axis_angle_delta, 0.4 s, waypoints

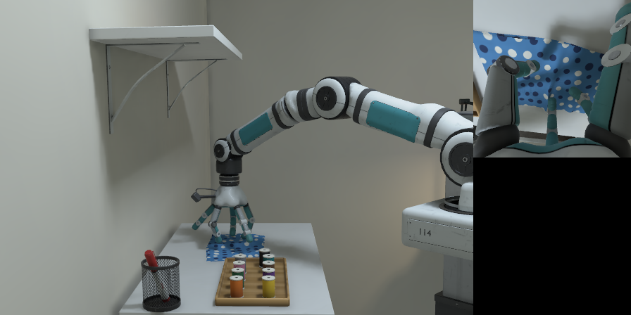R 112 -714 986, 0 0 -100, -100 -7 0, 68, tips 0 -45 147, 113 -37 129, 24 33 147, -23 32 147, -113 -37 129. Camera 1167 538 1410, -65 -75 -12, -75 66 -2

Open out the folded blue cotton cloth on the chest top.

position: 0.8 -0.8 -0.1; rotation: -0.01 0.01 -1.00 16.8; gripper: 4.4; thumb: 0.0 1.5 0.0; index: 0.0 0.0 0.0; middle: -0.8 -1.0 0.0; ring: 0.6 -0.8 0.0; little: 0.0 0.0 0.0
